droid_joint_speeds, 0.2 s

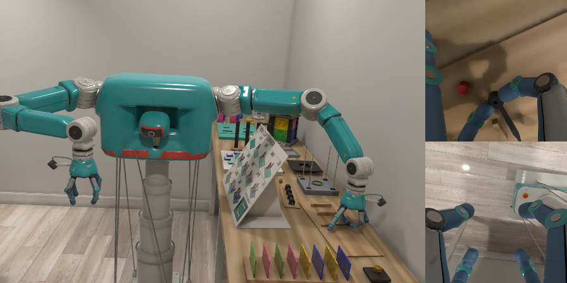R joints 71 55 -69 114 -96 88 111, 410 -196 127, 0 0 -100, -78 62 0, 67, tips 0 -40 123, 41 0 123, 0 40 123, -40 0 123. L joints 62 88 -104 66 -59 53 3, 367 680 23, 0 0 -100, 92 40 0, 11, tips 0 12 109, 85 0 117, 0 -12 110, -89 0 114. Torso joints 470. Base. Camera 1553 87 665, -95 8 -29, 7 100 6

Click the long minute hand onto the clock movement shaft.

[0.00, 0.00, 0.00, 0.00, 0.00, 0.00, 0.00, 0.47, 0.000, 0.000, 0.000, 0.000, 0.000, 0.000, 0.000, 0.000, 0.000, 0.000, 0.000, 0.000, 0.38, 0.41, 0.10, 0.38, -0.28, 0.40, -0.02, 1.00, 0.000, -0.005, 0.000, -0.006, 0.000, 0.003, 0.000, 0.000, 0.000, 0.017, 0.000, 0.010, 0.000, 0.000, 0.000, 0.00]
